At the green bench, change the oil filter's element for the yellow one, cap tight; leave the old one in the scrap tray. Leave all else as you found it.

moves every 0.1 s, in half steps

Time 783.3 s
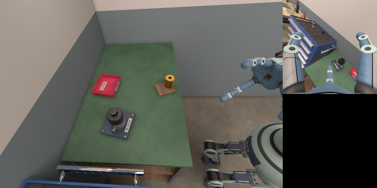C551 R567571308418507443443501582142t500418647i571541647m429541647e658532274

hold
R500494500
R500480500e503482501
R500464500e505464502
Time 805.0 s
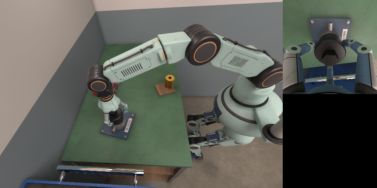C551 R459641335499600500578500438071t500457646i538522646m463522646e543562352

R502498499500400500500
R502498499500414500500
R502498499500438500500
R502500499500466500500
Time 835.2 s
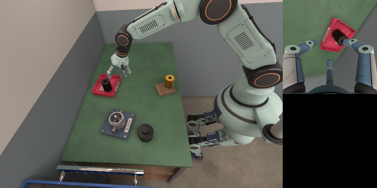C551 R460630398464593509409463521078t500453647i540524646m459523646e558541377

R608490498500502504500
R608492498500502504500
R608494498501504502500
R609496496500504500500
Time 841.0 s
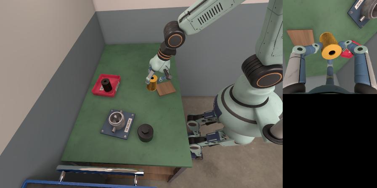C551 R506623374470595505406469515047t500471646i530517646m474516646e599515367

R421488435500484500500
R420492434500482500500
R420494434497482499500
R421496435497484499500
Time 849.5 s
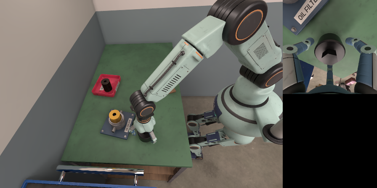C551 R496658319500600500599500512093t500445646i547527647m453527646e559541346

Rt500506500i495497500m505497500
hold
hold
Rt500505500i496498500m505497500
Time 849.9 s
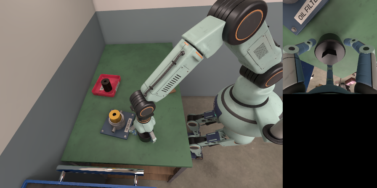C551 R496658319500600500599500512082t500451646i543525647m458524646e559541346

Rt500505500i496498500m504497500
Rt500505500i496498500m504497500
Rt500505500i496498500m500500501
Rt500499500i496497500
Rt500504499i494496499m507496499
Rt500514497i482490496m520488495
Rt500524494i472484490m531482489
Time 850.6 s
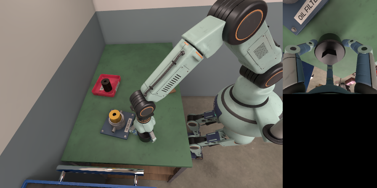C551 R496658319500600500599500512073t500455646i538522646m461522646e559541346

Rt500526493i469483488m532482488
R500496500i470483489
R500474500
R500448500
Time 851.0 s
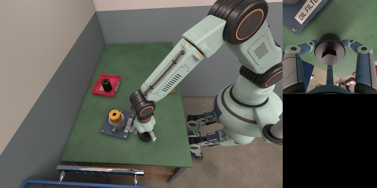C551 R496656319500600500599500512071t500457646i537522646m462523646e560540346

R500424500m531481488
R496412502
R483408507500502500500
R467414514499504498500
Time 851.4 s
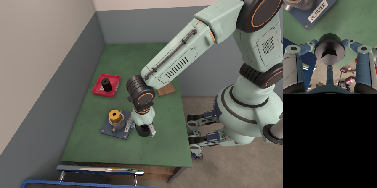C551 R495637319499600500599501512071t500457646i537522646m462522646e566534349

R445432525499508498500
R427456533500510500500
R416480537500512500500
R412494539500512500500
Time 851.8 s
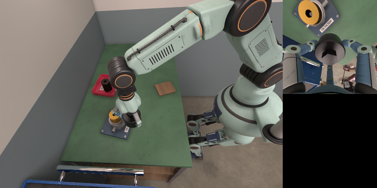C551 R480627326500600500600500504071t500457646i537522646m462522646e560539351

R412502539500512500500
R416504537501512502500
R432504530501510502500m530480488
R450502521501508502500
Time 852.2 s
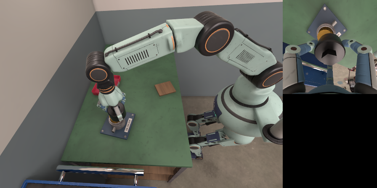C551 R463627334501600500600499496071t500457646i537522646m462522646e547555352

R472500512
R491500504
hold
R500500500
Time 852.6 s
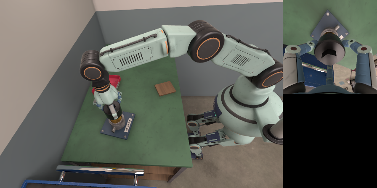C551 R460627335500600500600500494071t500457646i537522646m461522646e545559352

hold
hold
hold
R498520501
R496542500
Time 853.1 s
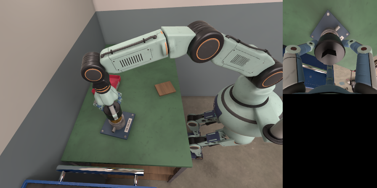C551 R459631335500600500600500494071t500457646i537522646m461522646e544559352

R497546499
R500538500
R501528502
R500520500
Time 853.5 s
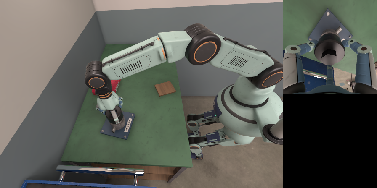C551 R459638335500600500600500494071t500457646i537522646m461522646e543562352

R500518500
R500516500
hold
hold
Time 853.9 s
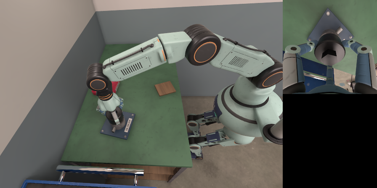C551 R459640335500600500600500494071t500457646i537522646m461522646e543562352

R500508500500520500500
R501508502500544500500
R501508502500570500500
R501508502501592497500
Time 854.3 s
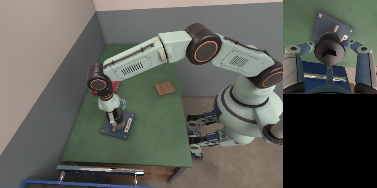C551 R459640335499600500590501456071t500457646i537522646m461522646e543561352

R501508502501602497500
R503508501500604500500
R503508501500604500500
R503508501499606498500i472482490
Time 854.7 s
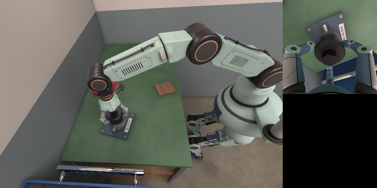C551 R459640335499600500535501406071t500457646i537522646m461522646e543561352

R502506499499604498500
R502506499499606498500
R502506499499606498500
R502506499499604498500
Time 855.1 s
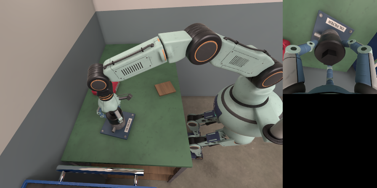C551 R459640335499600500459500409071t500457646i537522646m461522646e543561352

R502506499500604500500
R502506499500606500500
R501506497499606498500
R501506497499608498500
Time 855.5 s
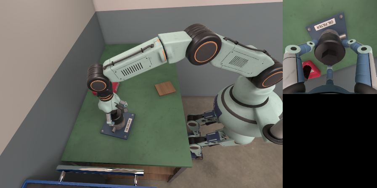C551 R459640335500600501406500465071t500457646i537522646m461522646e543561351

R501506497500606500500
R501506497500604500500
R501506497499606498500
R499506498497604499500
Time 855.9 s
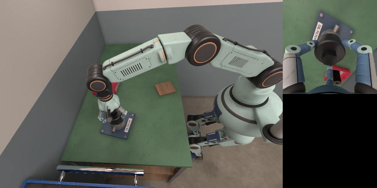C551 R459640335500600500409500541071t500457646i537522646m461522646e543562351

R499506498500606500500
R499506498500606500500
R499506498500604500500
R499504498500604500500
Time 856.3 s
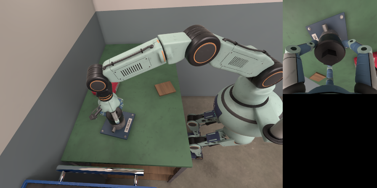C551 R459640335500600501463499593071t500457646i537522646m461522646e543562351

R499504498500606500500
R497504499500606500500
R497504499500604500500
R498504501500606500500
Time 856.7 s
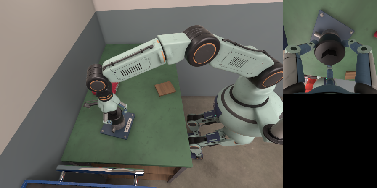C551 R459640335500600500539500592071t500457646i537522646m461522646e543563351

R498504501500606500500
R498504501500604500500
R498504501500584500500
R498504501500564500500
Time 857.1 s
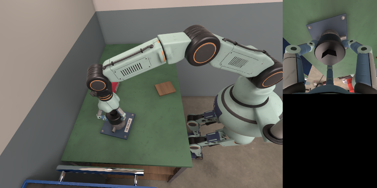C551 R459640335500600500588500547071t500457646i537522646m461522646e543562351

R498504501500536500500
hold
hold
R500502500t500519496i479486494m524485493
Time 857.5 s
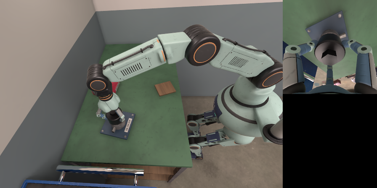C551 R459640335500600500592500538071t500457646i537522646m461522646e543562352

R501500497t500506499i493495499m508495499
R501498497500498500500t500499500i501501500m499501500
R502500499500494500500t500497500i502502500m497502500
R502500499500478500500t500496500i504502500m496502500
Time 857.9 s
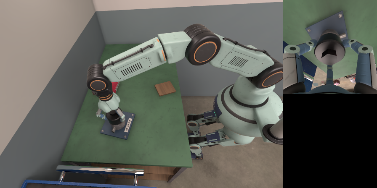C551 R459640335500600500591500542077t500454646i539523646m459523646e543562352

R500500500500458500500t500494500i506503500m494503500
R499500498500432500500t500494500m496502500
R500500500500408500500t500496500m498501500
R500500500500398500500t500499500
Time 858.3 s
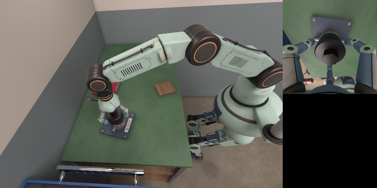C551 R459640335500600500555500584088t500448646i545526646m455526646e543562351

R500500500500396500500
R500500500500394500500
R500500500500396500500
R500500500500396500500
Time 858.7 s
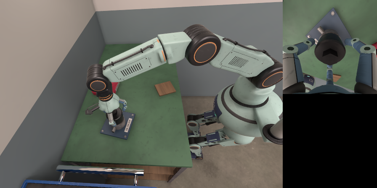C551 R459640335500600501479499598088t500448646i545526646m455526646e543562351

R500500500500396500500
R500500500500396500500
R500500500500396500500
R500500500500396500500
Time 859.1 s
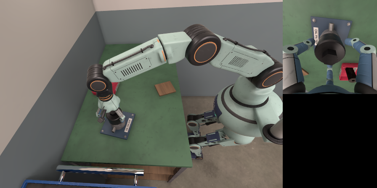C551 R459640335500600501416499555088t500448646i545526646m455526646e543562351

R500500500500394500500
R500500500500394500500
R500500500500396500500
R500500500500396500500
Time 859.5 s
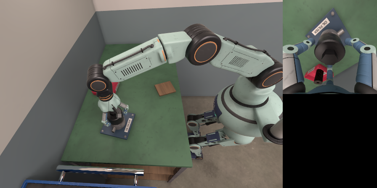C551 R459640335499600500402499479088t500448646i545526646m455526646e543562351

R500500500500398500500
R500500500500394500500
R500500500500394500500
R500500500500396500500
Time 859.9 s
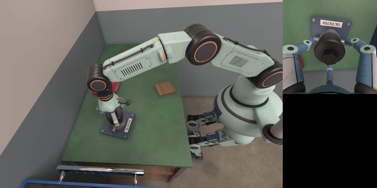C551 R459640335499600500446500416088t500448646i545526646m455526646e543562351

R500500500500398500500
R500500500500396500500
R500502500500396500500
R500502500500396500500
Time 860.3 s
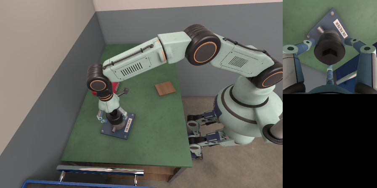C551 R459640335500600500521500402088t500448646i545526646m455526646e543562352

R500500500500396500500
R500498500500396500500
R500500500501398502500
R500500500501396502500
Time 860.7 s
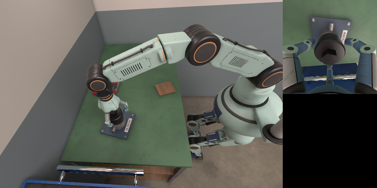C551 R459640335500600500583500445088t500448646i545526646m455526646e543562351

R500500500500398500500
R500500500500414500500
R500500500500436500500
R500500500500466500500
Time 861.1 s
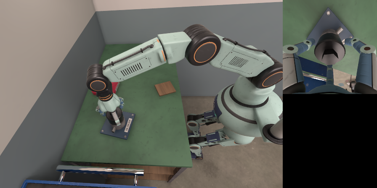C551 R459640335500600500600500499088t500448646i545526646m455526646e543562351

hold
R500500500
hold
Rt500506500i495497500m506497500
R500502500t500504500i496497500m504498500
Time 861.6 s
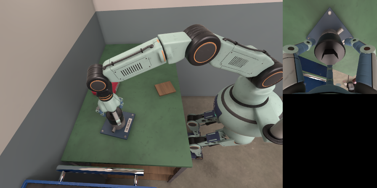C551 R459640335500600500600500500083t500451646i543525646m457524646e543562351

Rt500515498i481489497m518490497
R500502500500504500500t500505500i496497500m504498500
R500502500500512500500t500501501
R500502500500528500500t500514498i482490496m518489496
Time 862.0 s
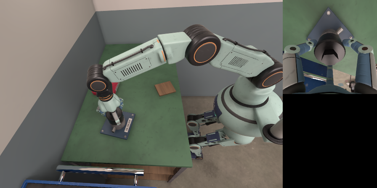C551 R459641335500600500600500494075t500454646i540522646m461523646e543562351

R500502500500548500500t500527492i466481487m533480487
R500502500500574500500t500535487i457477479m542475479
R500502500500594500500t500534488
R500502500500604500500i459477480
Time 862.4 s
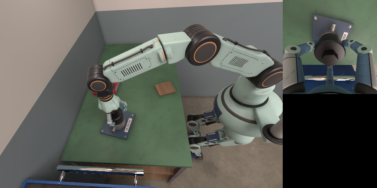C551 R459641335500600500579501439071t500457646i537522646m463522646e543562351

R500500500500602500500t500533489
R500500500500602500500m540475480
R500502500500604500500
R500502500500602500500t500532489i460478481
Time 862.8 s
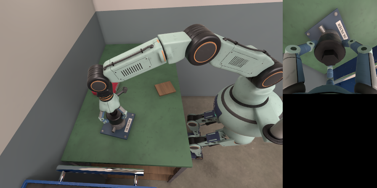C551 R459641335499600500514500401071t500457646i537522646m462522646e543562351

R500502500500602500500
R500502500499604498500
R500502500499604498500
R500502500500604500500
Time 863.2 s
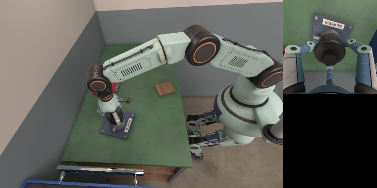C551 R459641335500600500441500419071t500457646i537522646m462522646e543562351

R500502500500604500500
R500502500500604500500
R500502500500602500500
R500502500499602498500
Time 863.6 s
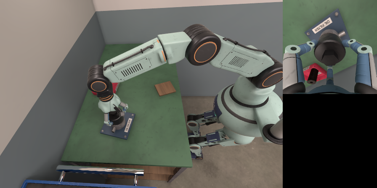C551 R459641335499600500401499484071t500457646i537522646m462522646e543562351

R500502500499604498500
R500502500500606500500
R500502500500606500500
R500502500500604500500
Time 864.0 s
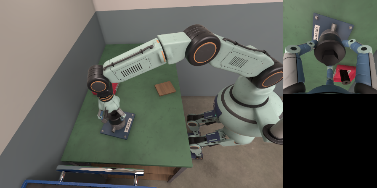C551 R459641335500600500419499558071t500457646i537522646m462522646e543562351

R500502500500604500500
R500502500500604500500
R500502500500604500500
R500502500500604500500
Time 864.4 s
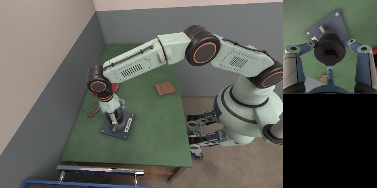C551 R459641335500600501483499598071t500457646i537522646m462522646e543562351

R500502500500606500500
R500502500500602500500
R500502500500602500500
R500502500500604500500
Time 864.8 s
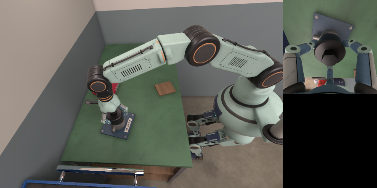C551 R459641335500600501556500583071t500457646i537522646m462522646e543563351

R500502500500602500500
R502502499500584500500m539475481
R502502499500562500500
R500502500500534500500
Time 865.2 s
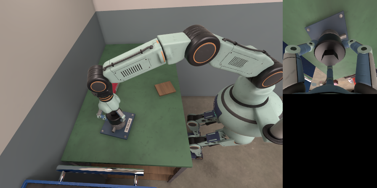C551 R459642335500600500592500540071t500457646i537522646m462522646e543562351

hold
hold
R499500498t500525493i469483488m531480488
Rt500509499i489494498m511493498
R502498499500496500500t500499500i501500500m499500500
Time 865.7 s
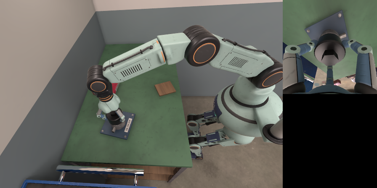C551 R459641335500600500592500538072t500456646i538522646m462522646e543563351

R502498499500492500500t500497500i503501500m498501500
R500500500500478500500t500496500i504502500m496502500
R499500498500458500500t500494500i506504500m494504500
R500500500500428500500t500494500
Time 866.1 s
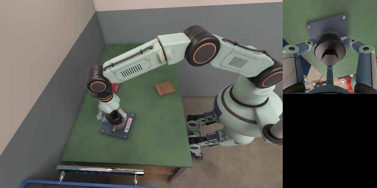C551 R459641335500600501581500559083t500450646i543525646m457525646e543563351

R500498500498404501500t500497500i503502500m497502500
R500498500498394501500
R500500500500392500500
R500502500500392500500
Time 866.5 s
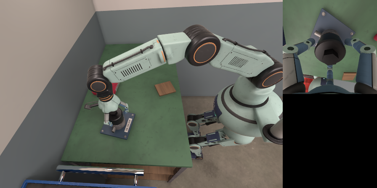C551 R459641335500600500514500599088t500448646i544526646m455526646e543562351

R500500500500392500500
R500500500500392500500t500500501
R500500500500392500500
R500500500500390500500
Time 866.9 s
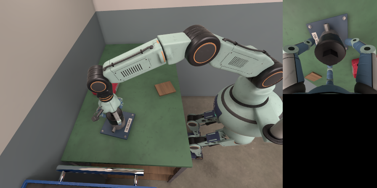C551 R459641335500600501438499578088t500448647i544526646m455526646e543562351

R500500500500390500500
R500500500500390500500
R500500500500392500500
R500500500500392500500
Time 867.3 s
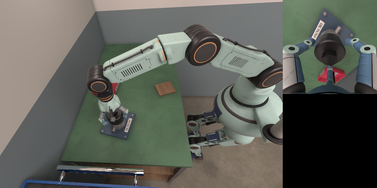C551 R459641335499600501400499508088t500448647i544526646m455526646e543562351

R500500500500390500500
R500500500499390498500
R500500500499390498500
R500500500500390500500
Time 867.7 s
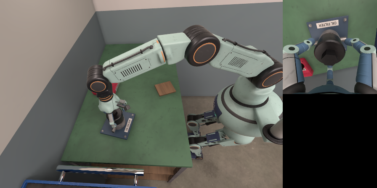C551 R459641335500600500427500432088t500448647i544526646m455526646e543562351

R500498500500390500500
R500500500500390500500
R500502500500394500500
R500500500500414500500
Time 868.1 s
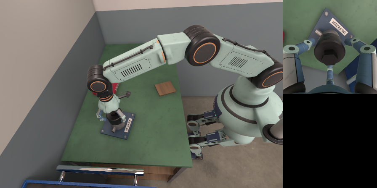C551 R459641335500600501497501400088t500448647i544526646m455526646e543562351

R500498500500438500500
R500500500500466500500
hold
R500500500
